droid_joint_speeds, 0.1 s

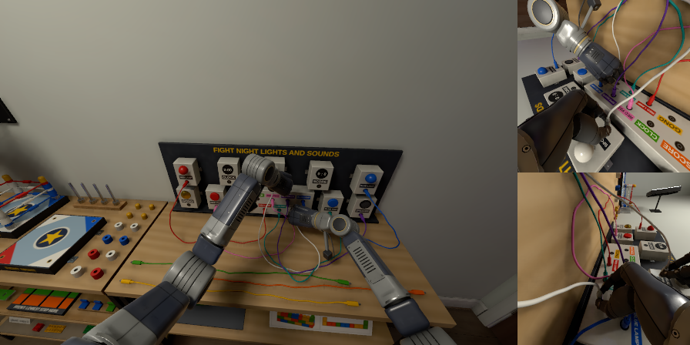R joints 30 44 -53 66 74 -40 -107, 685 -100 56, 80 5 -60, 0 100 9, 2, tips 14 34 124, 16 57 126, 7 45 64, -10 42 57, -21 42 52. L joints -8 60 -23 67 20 -77 -86, 685 -6 204, 80 26 -55, 0 91 42, 1, tips 13 -36 124, 16 -58 126, 7 -44 64, -10 -42 57, -22 -41 52. Torso joints 544. Base. Camera 124 6 627, 84 7 -54, 8 -100 0

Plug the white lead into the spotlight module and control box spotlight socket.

[-0.05, 0.05, 0.03, -0.09, 0.05, 0.01, -0.04, 1.00, 0.000, 0.000, 0.000, 0.000, 0.000, 0.000, 0.000, 0.000, 0.000, 0.000, 0.000, 0.000, 0.000, 0.000, 0.000, 0.00, 0.06, 0.01, -0.11, 0.02, 0.05, -0.04, 1.00, 0.000, 0.000, 0.000, 0.000, 0.000, 0.000, 0.000, 0.000, 0.000, 0.000, 0.000, 0.000, 0.000, 0.000, 0.000, 0.000, 0.000, 0.000, 0.00]
